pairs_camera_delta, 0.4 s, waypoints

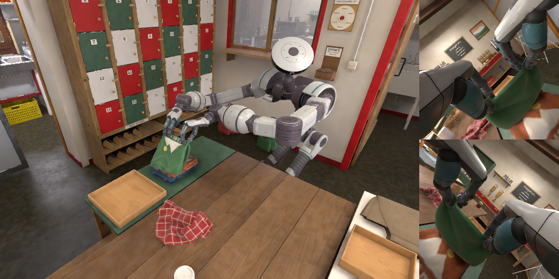R -243 -34 1405, -33 94 7, -21 0 -98, 1, tips 22 50 153, 30 73 155, 6 71 154. L -137 11 1327, -38 92 10, 76 25 60, 3, tips 21 -44 153, 31 -66 156, 5 -70 154. Base. Camera 902, 2 -86 -51

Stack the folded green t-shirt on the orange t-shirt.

R: position x=+34 y=+33 z=+58 rotation rx=-6.5 ry=-3.1 rz=+4.6 grip=-1 thumb thumb_x=+1 thumb_y=+17 thumb_z=-6 index index_x=-1 index_y=-11 index_z=-4 middle middle_x=+1 middle_y=-5 middle_z=-2 | L: position x=+34 y=+33 z=+58 rotation rx=-6.8 ry=-3.1 rz=+4.7 grip=-3 thumb thumb_x=+1 thumb_y=-17 thumb_z=-6 index index_x=-1 index_y=+15 index_z=-6 middle middle_x=+0 middle_y=+4 middle_z=-2 | base forward=+0 left=+0 turn_left=+0.0
